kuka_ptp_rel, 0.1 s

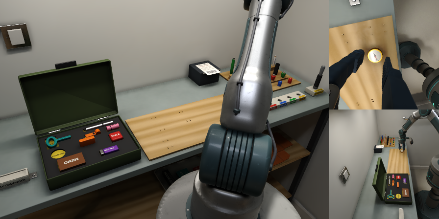R joints 44 45 96 -2 45 -104, 426 -397 919, -9 5 -99, -88 47 10, 50. Torso joints 244. Base. Camera -265 309 1572, 73 -37 -57, -44 -90 2

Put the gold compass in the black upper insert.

PTP_REL {A1 -0.04, A2 0.62, A3 0.10, A4 -0.03, A5 -0.72, A6 0.08}
